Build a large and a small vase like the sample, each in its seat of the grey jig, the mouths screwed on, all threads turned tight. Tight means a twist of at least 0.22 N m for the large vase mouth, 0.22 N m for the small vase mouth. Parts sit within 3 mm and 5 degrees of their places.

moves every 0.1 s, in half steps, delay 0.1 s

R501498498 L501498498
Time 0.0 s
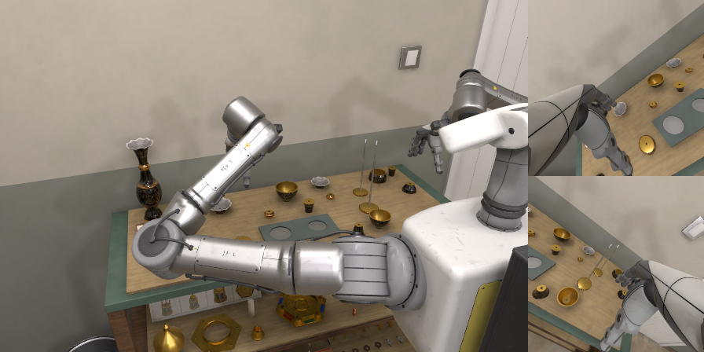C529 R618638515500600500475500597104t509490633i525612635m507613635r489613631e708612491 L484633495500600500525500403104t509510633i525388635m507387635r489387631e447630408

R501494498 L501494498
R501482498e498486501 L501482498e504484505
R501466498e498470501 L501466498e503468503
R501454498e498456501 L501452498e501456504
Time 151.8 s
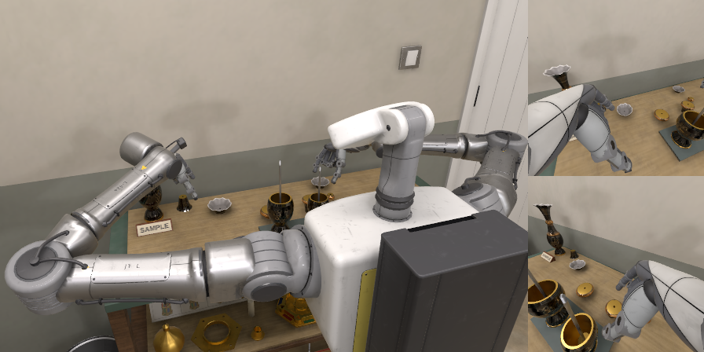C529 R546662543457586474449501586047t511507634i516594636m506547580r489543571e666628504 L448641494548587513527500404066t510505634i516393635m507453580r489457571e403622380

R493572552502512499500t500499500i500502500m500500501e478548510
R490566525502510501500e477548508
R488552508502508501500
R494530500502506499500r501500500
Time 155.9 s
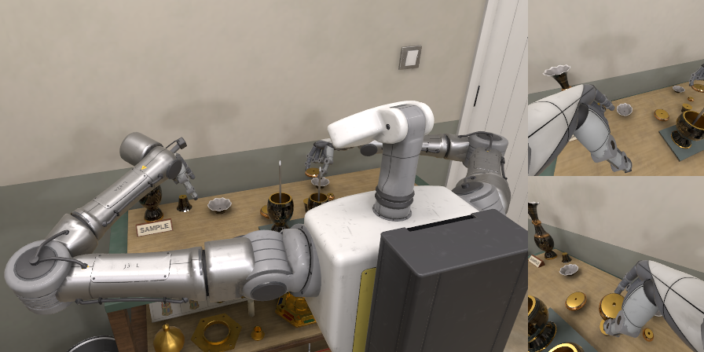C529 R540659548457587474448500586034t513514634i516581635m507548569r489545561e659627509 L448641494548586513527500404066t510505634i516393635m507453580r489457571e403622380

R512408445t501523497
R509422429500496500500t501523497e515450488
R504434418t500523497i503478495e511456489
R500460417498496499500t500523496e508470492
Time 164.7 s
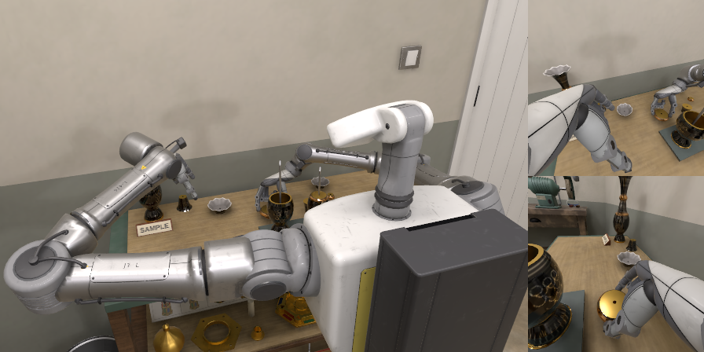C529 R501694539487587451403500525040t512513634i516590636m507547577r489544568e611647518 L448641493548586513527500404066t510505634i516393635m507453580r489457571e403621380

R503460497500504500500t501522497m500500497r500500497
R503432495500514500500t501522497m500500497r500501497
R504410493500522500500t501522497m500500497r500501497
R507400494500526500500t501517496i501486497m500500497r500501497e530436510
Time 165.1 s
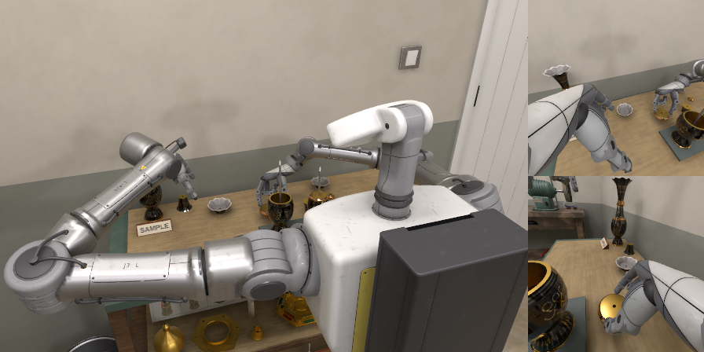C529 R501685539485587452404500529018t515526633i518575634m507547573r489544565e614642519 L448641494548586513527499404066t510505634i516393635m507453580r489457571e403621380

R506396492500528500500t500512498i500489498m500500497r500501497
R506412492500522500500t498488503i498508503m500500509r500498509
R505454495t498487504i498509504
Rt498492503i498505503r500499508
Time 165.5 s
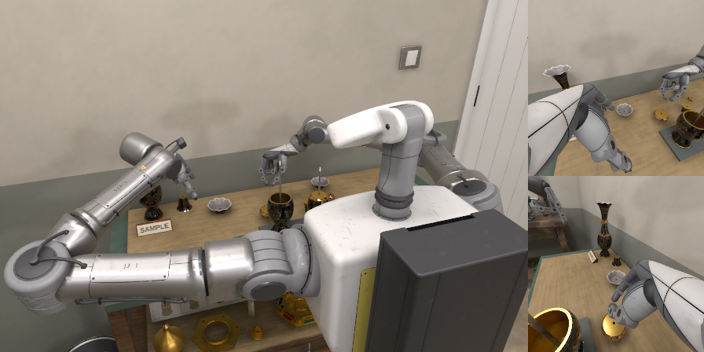C529 R502665537477587456412500547000t517539631i518564632m507547572r489544563e621629521 L448641493548586513527500404066t510505634i516393635m507453580r489457571e403621380

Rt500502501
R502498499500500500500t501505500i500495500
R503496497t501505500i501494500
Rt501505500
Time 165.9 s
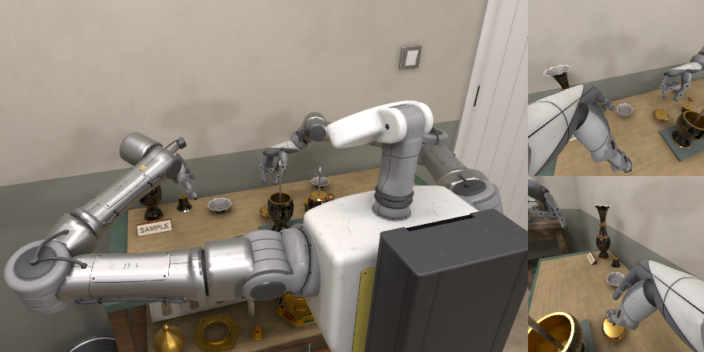C529 R502664538477587456412500547010t515532634i516569636m507547580r489543571e621628521 L448641494548586513527499404066t510505634i516393635m507453580r489457571e403621380

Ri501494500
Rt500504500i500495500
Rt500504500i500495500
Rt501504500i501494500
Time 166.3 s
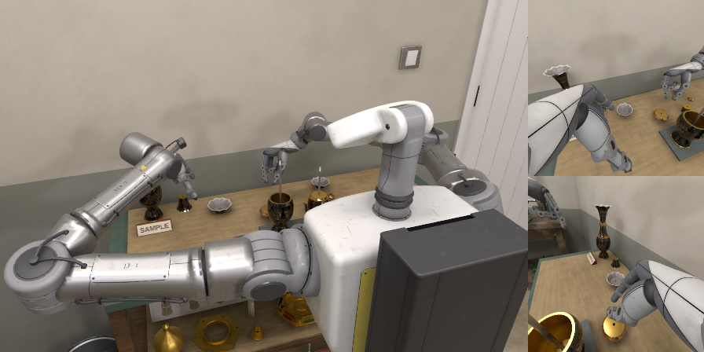C529 R502663537477587456412500547002t516537634i517562636m507547580r489543571e621628521 L448641493548587513527500404066t510505634i516393635m507453580r489457571e403621380

Rt501504500i501494499
R502502499t500499500i500503499
R502514506500494500500t499494500i498510500
R504528515500488500500t498491500i498514500
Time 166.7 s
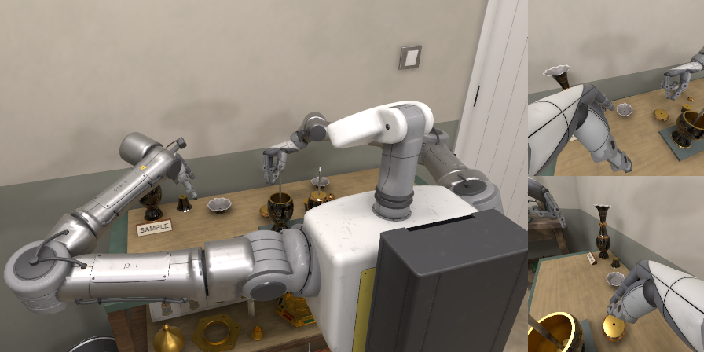C529 R502664537477587456412500547000t517541634i518556635m507547580r489543571e621628521 L448641493548586513527500404066t510505634i516393635m507453580r489457571e403621380

R505542526501482502500t498489500i498513500
R502550531501480502500t498489500i499512500
R503552532500480500500t498489500i500512500
R504546528500480500500t498489500i500511500
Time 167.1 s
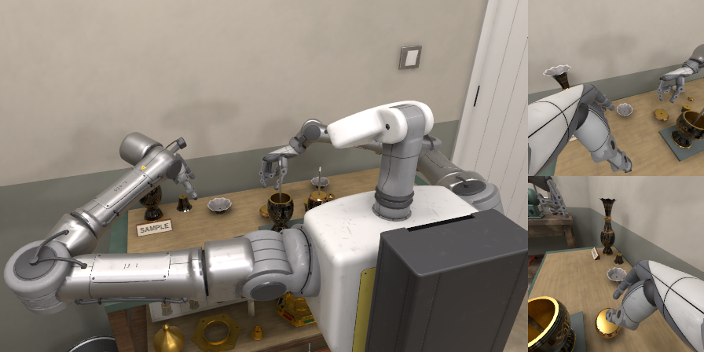C529 R503673543482587453407500536015t515529634i516573635m507547580r489543571e616635521 L448641493548587513527500404066t510505634i516393635m507453580r489457571e403621380

R503540512500484500500t498489500i500511500
R500530500500490500500t498489500i500511500
R501516496t498489499i500511500
Rt498489499i500511500
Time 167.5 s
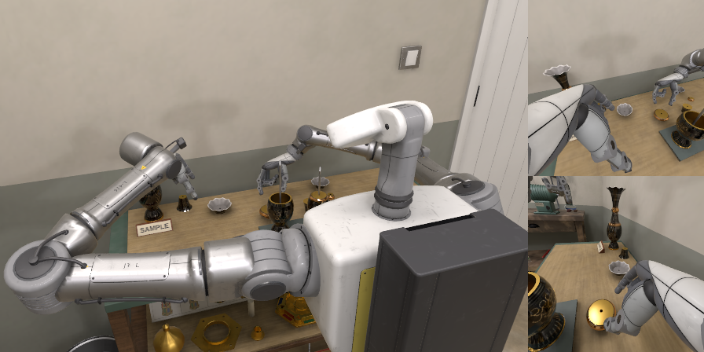C529 R503682546487586451403500525036t513515634i516587635m507547580r489543571e609640520 L448641493548587513527500404066t510505634i516393635m507453580r489457571e403621380

R504498499502500499500t498489500i500510500
Ri500507500
hold
Rt500499500
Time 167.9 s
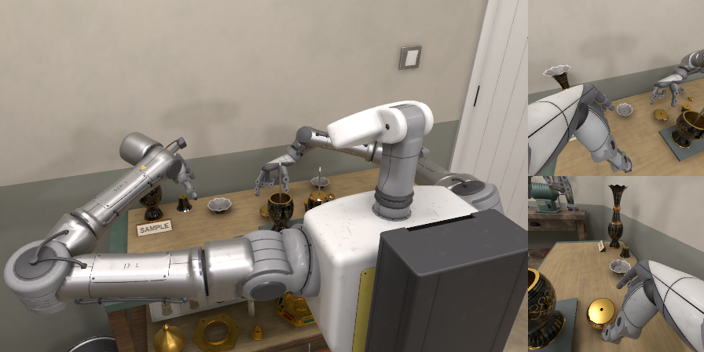C529 R503682546488587451403500524057t510501634i516601635m507547580r489543571e609640520 L448641493548587513527500404066t510505634i516393635m507453580r489457571e403621380

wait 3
R499514488
R496532478
R497542474e501522496
R497542474e501520496
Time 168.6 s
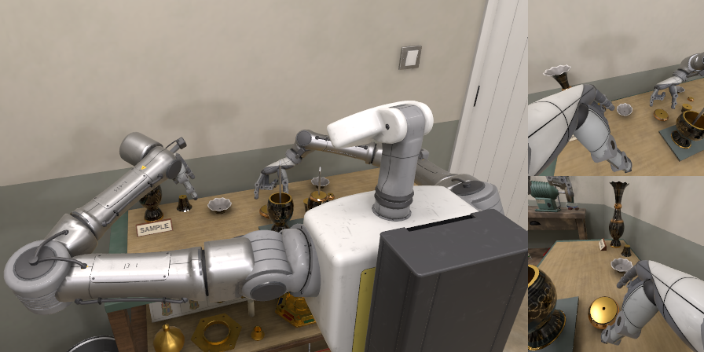C529 R502686544488587451403500524057t510501634i516601635m507547580r489543571e609642519 L448641493548586513527500404066t510505634i516393635m507453580r489457571e403621380

R498534478
R498522484i500498500
R502512491t501503500i500495500
hold
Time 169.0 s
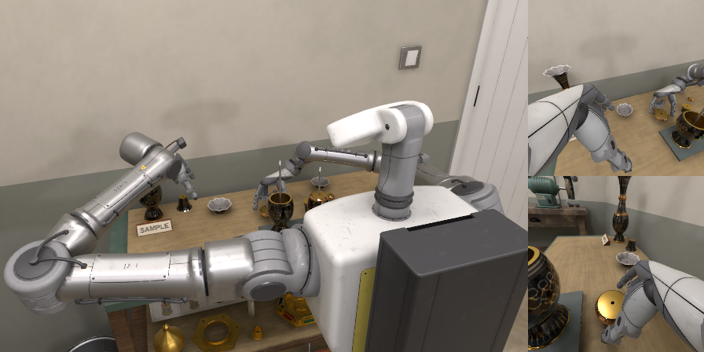C529 R501694540488587451403500524057t510501634i516601635m507547580r489543571e610646519 L448641493548586513527500404066t510505634i516393635m507453580r489457571e403621380

Rt501503500i500495500
R501498498t501504500i500495500
Ri500495500
Rt501504500i500495500
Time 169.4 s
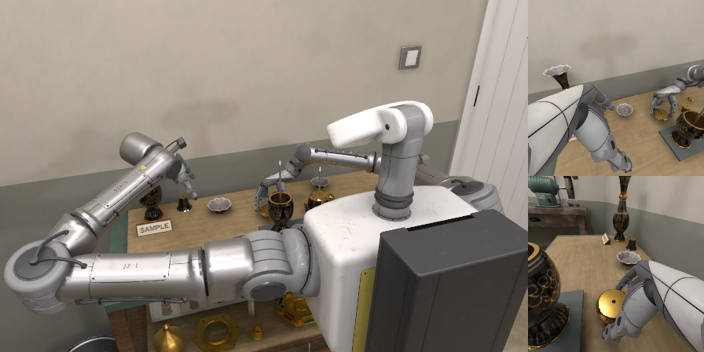C529 R501694539488587451403500525049t511505634i516593635m507547580r489543571e610646519 L448641493548586513527500404066t510505634i516393635m507453580r489457571e403621380

Rt501504500i500495500
Ri500495500
Ri500497500
Rt500511500i501489500m500500497r500500498
Rt501520499i502481498r500500497
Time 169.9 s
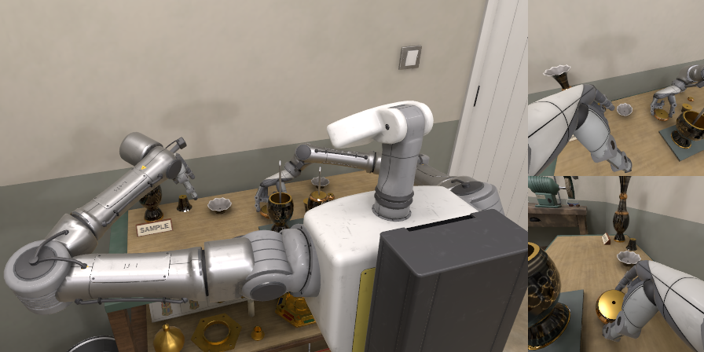C529 R501694539488587451403500524044t512508634i516590635m507547580r489543571e610647519 L448641493548586513527500404066t510505634i516393635m507453580r489457571e403621380

Rt501522498i502479497m500500496r500500497
R502494499t501523498i502478497m500500497r500500497
R502478499500502500500t501523498m500500497r500500497
R503458497500506500500t501523498m500500497r500500497
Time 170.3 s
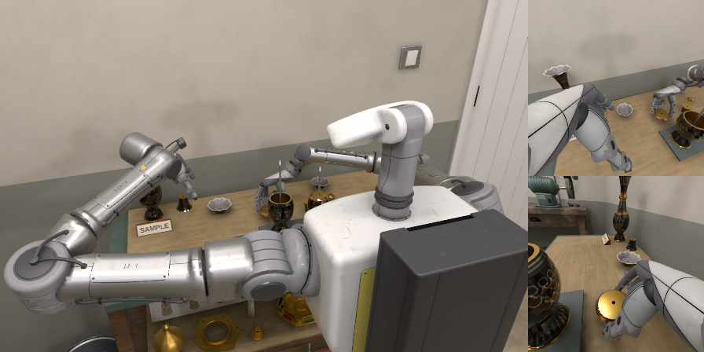C529 R501694539488587451403500525042t512509634i517588636m507548576r489543567e610646519 L448641493548586513527500404066t510505634i516393635m507453580r489457571e403621380

R505434496500514500500t501523498m500500497r500501497
R507414494500520500500t501523498m500500497r500501497
R506398492501524502500t501523498m500500497r500501497e532438510
R506394490501528502500t501523498m500500497r500501497e531432508
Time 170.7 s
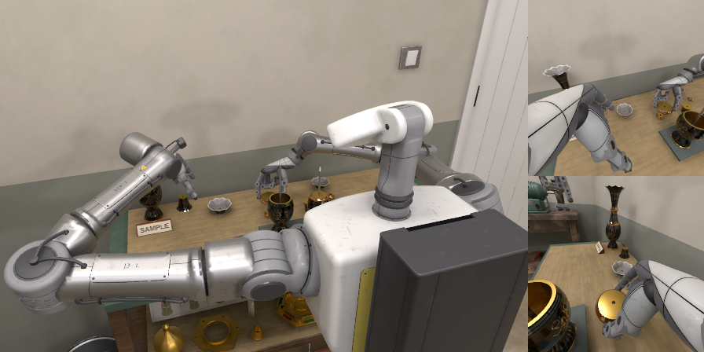C529 R501678539482587453407500536042t512509634i517588636m507548572r489544563e615639520 L448641493548586513527500404066t510505634i516393635m507453580r489457571e403621380

R508390490500528500500t501523498m500500497
R509392489498528501500t501523498m500501498r500501498
R509392487498528501500t502523498m500501498r500501499
R510392483500528500500t502523498
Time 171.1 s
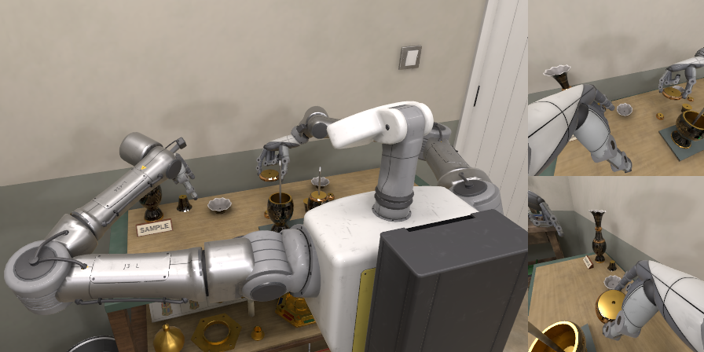C529 R502655537472587458417500555042t512509634i517588636m507548568r489546560e622625521 L448641493549586513527500404066t510505634i516393635m507453580r489457571e403622380

R510392476500528500500t502523498r500501500
R512396470500528500500t502523498
R516400460500528500500t502523498
R519408449500528500500t502523498e513436488
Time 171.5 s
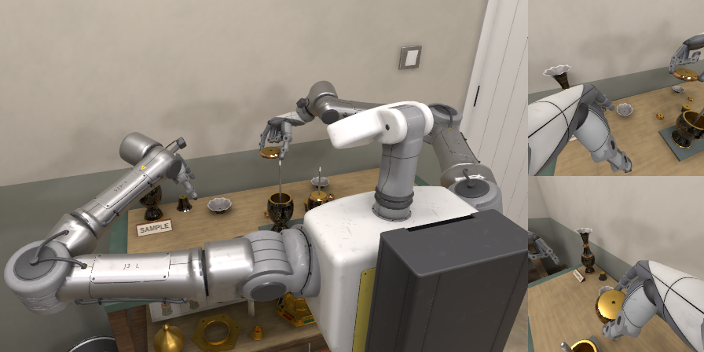C529 R504633532464587466430500572043t512509634i517588636m507549567r489547560e627611520 L448641493549586513527499404066t510505634i516393635m507453580r489457571e403622380

R523426433500528500500t502523498e517442487
R528452420498528501500t502523498e515454488
R524494423498524501500t502523498
R521530440500520500500t502523498
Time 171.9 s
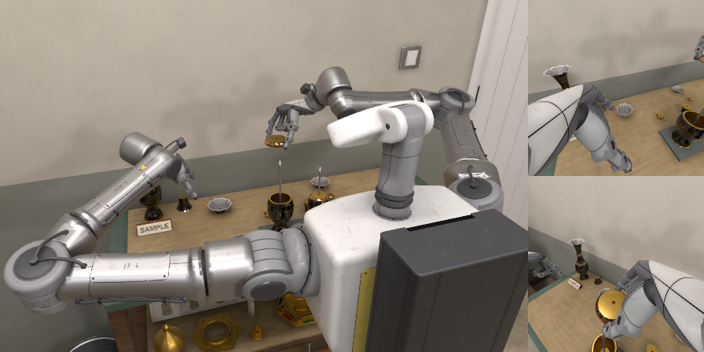C529 R508619518457586474448499585043t512509634i517588636m507549567r489547560e631599517 L448641493549586513527500404066t510505634i516393635m507453580r489457571e403621380

R513544465499514498500t502523498
R506538484498508499500t502523498
R502522493t502523498
Rt502523498
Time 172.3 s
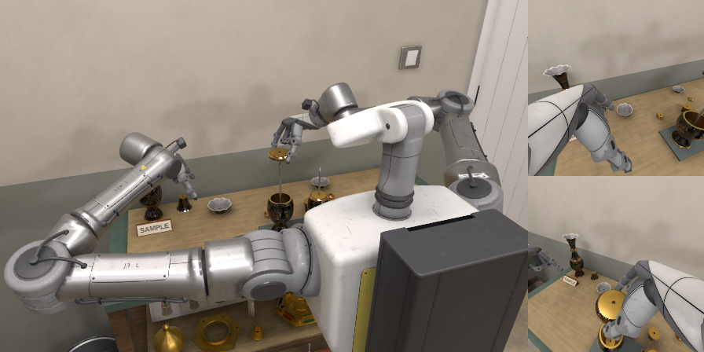C529 R510627511455586478456500590043t512509634i517588636m507549567r489547560e631601517 L448641494548586513527499404066t510505634i516393635m507453580r489457571e403621380

R503500497500500500500t503523498
Rt503523498
Rt503523498
Rt503523498
R502506501t503523498i501479497
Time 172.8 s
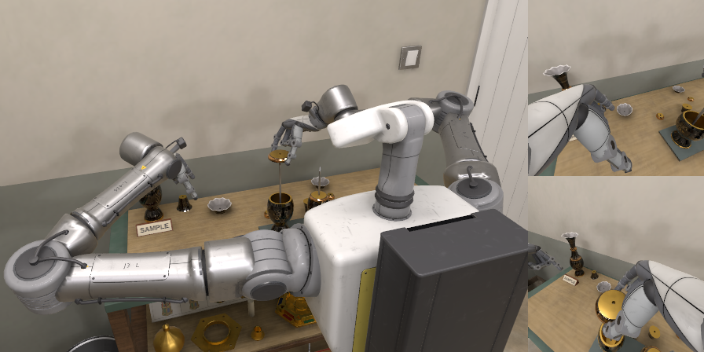C529 R510628511455586478456500590043t512509634i517588636m507549567r489547560e631602517 L448641493548586513527500404066t510505634i516393635m507453580r489457571e403621380

R501516502t503523498
R502518501t503523498
R502516499
R504508499
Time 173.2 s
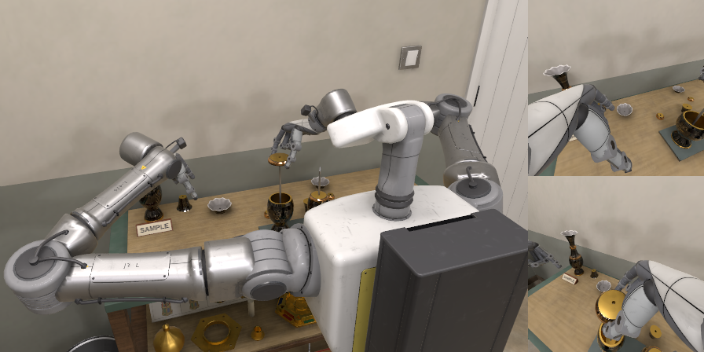C529 R510632512455586478456500590043t512509634i517588636m507549567r489547560e631605518 L448641493548586513527500404066t510505634i516393635m507453580r489457571e403621380

hold
hold
R501498498
R501502498
R502520499
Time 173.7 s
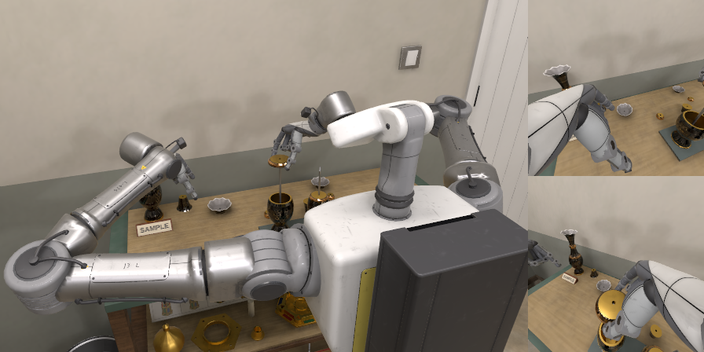C529 R510632512455586478456500590043t512509634i517588636m507549567r489547560e631605518 L448641493548586513527500404066t510505634i516393635m507453580r489457571e403621380

R504542499
R504562499e499544504
R502576499e499550504
R501580498e502562506
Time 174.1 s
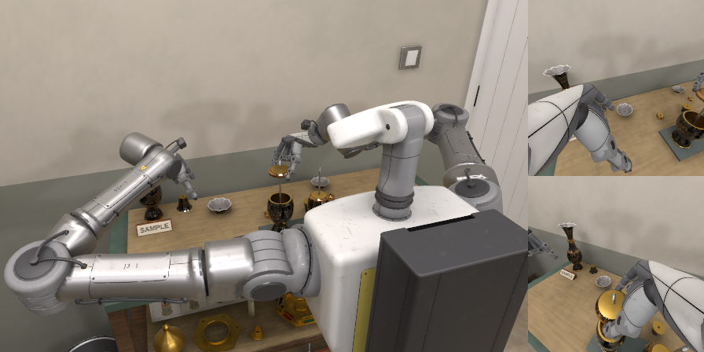C529 R510643512455587478456500590043t512509634i517588636m507549567r489547560e631611519 L448641493548586513527500404066t510505634i516393635m507453580r489457571e403622380

R503578497
R503566497
R501552498
R502534499
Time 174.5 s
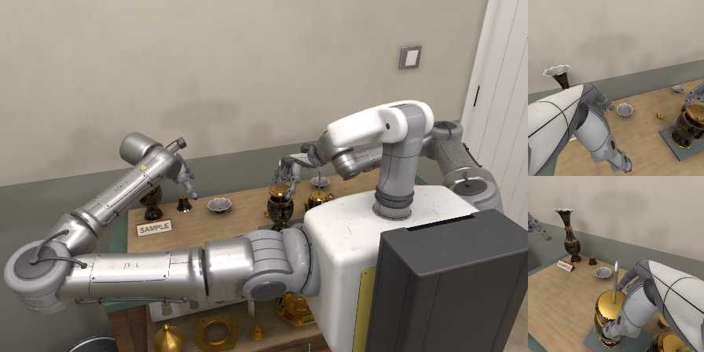C529 R510659512455586478456500590043t512509634i517588636m507549567r489547560e631624519 L448641493548586513527500404066t510505634i516393635m507453580r489457571e403621380

R504524499t502517499i501484498
R503512497t501506500i500495500
Rt500499500i500501500
R502502499
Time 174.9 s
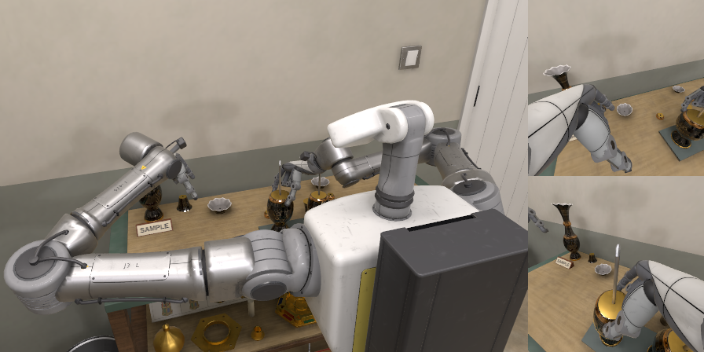C529 R510663512455586478456500590043t512509634i517589636m507549567r489547560e631629519 L448641493548586513527500404066t510505634i516393635m507453580r489457571e403621380

Rt500499500
Rt500499500i500501500
Rt500498500i500502500
Rt499493500i500509500m500499504r500499503
Rt498490500i500512500m500499506r500499505
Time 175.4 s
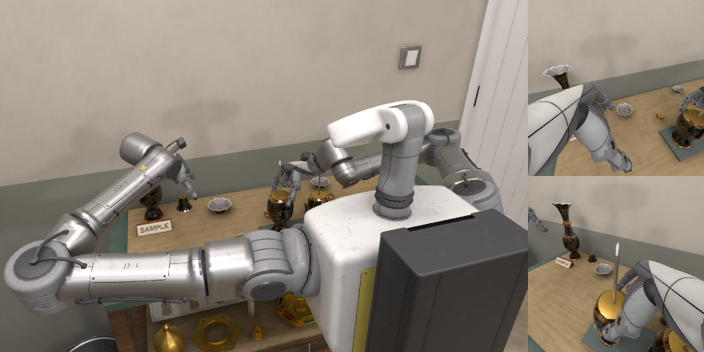C529 R510664512455586478456500590048t511506634i517592636m507549568r489547560e631629519 L448641493548586513527500404066t510505634i516393635m507453580r489457571e403621380

Rt499493500i500508500m500500506r500499506
Rt500499500m500500507r500499506
R504494499m500500506r500499505
R511480503t501503500m500499505r500498504
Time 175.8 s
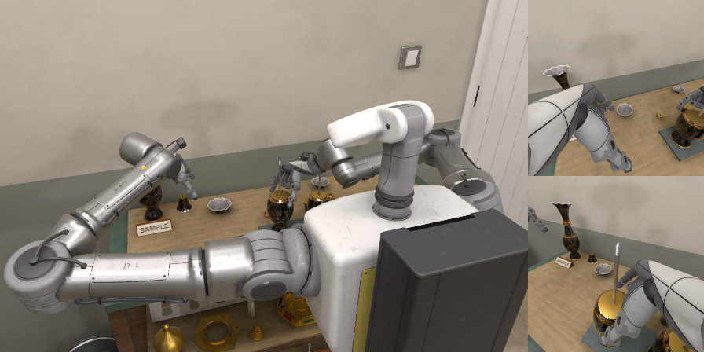C529 R510664512455586478456500590060t510498634i517602636m507548576r489545568e631629519 L448641493548586513527500404066t510505634i516393635m507453580r489457571e403621380

R521462507e516466498
R528450511e528454496
R530446512m500500501r500500501e531452491
R525452510
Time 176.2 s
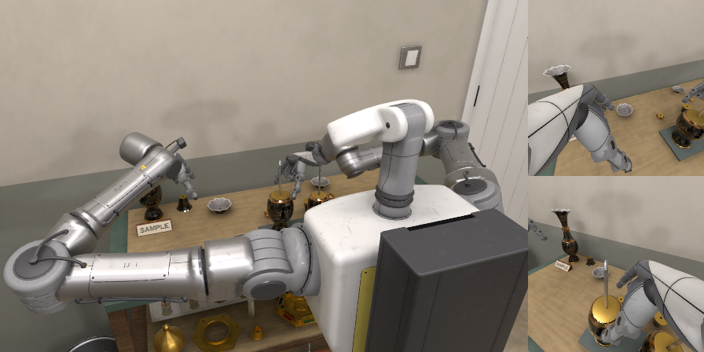C529 R515654514455586478456500590057t510501634i517602636m507547580r489543571e637620518 L448641493548586513527500404066t510505634i516393635m507453580r489457571e403621380

R519464507
R511482503
hold
hold
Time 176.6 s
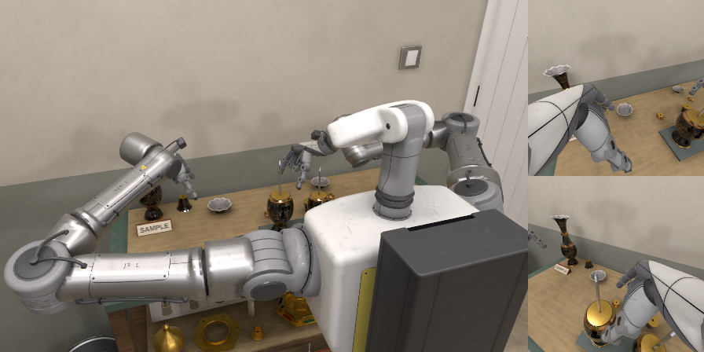C529 R517649515455586478456500590057t510501634i517602636m507547580r489544571e640617517 L448641493548586513527500404066t510505634i516393635m507453580r489457571e403621380

hold
Rt500499500i500501500
Rt499495500i499505500
Rt499492499i500508499
Rt499491499i500508499
Ri500505499
hold
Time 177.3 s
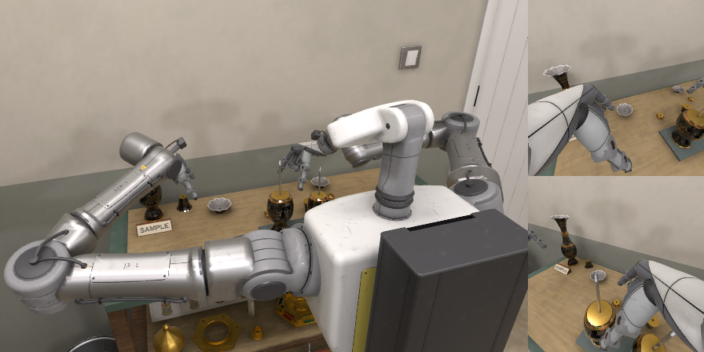C529 R517649515455586478456500590071t509491633i516611635m507547580r489544571e640617517 L448641493548586513527500404066t510505634i516393635m507453580r489457571e403621380

hold
hold
R514480505502498499500t500503501i500499501
R528460511502496499500t501507501i500495501
R544444515500494500500t501510501i500492501
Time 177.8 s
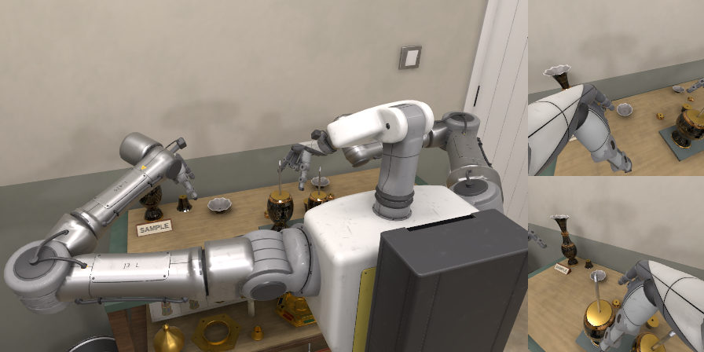C529 R518648516455587478456500590072t509491633i516611635m507547580r489544572e641615517 L448641493548586513527499404066t510505634i516393635m507453580r489457571e403621380

R557436519500492500500t502510500i500491501
R574442521500490500500t501509499i500490500
R586460518500488500500t502508498i500490499
R592494512500488500500t502509495i500490495e590486444
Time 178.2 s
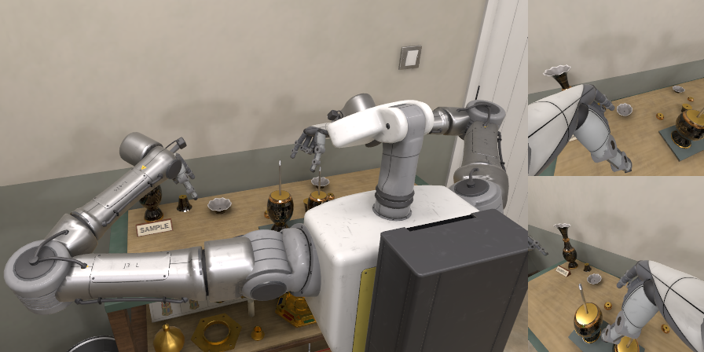C529 R532635520457587475450499586052t511505634i516598636m507547580r489544572e659605507 L448641493549586513527500404066t510505634i516393635m507453580r489457571e403621380

R593526506500488500500t502510492i500490492e585498441
R585552501500486500500t502510490i500490489
R578564497500484500500t502509493i500490493
R571572495498484499500t500502500i500498500m500500499r500500499
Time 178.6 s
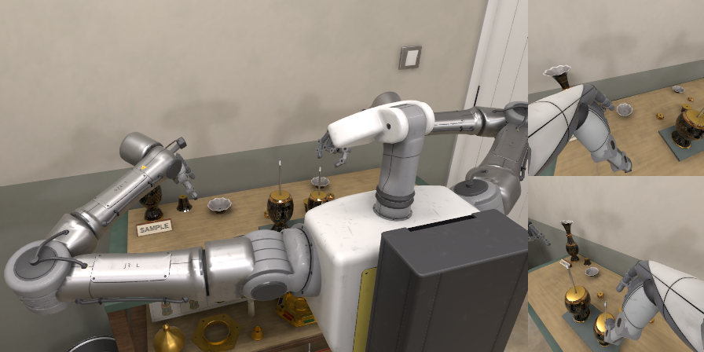C529 R549640521459587472442499582034t514516626i516585627m507547580r489544572e673605497 L448641493548586513527500404066t510505634i516393635m507453580r489457571e403621380

R567574494498484499500t499497502i500500499m500501500r501500500
R565578495500482500500t500499499i500498499m500501500r501500500
R563578495500480500500t500502497i500498498m500500501r500500501
R560580494499478498500t501504498i500498500r499500500
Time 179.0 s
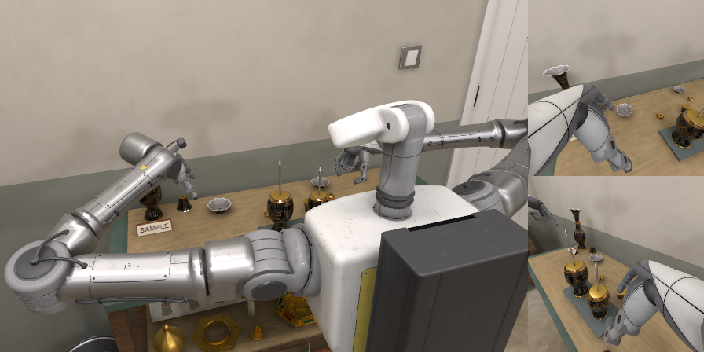C529 R564657520463587467432499574031t514517625i516581624m507548580r490543571e684609487 L448641493548586513527500404066t510505634i516393635m507453580r489457571e403621380

R556582493499478498500t500500501i500498499m500499500
R543578490500480500500t500505500i501493498m500500498r500500498
R530574488500484500500t500499499i500500499m500500499r501500500
R512560484499486498500t500499500i500501501e496520509
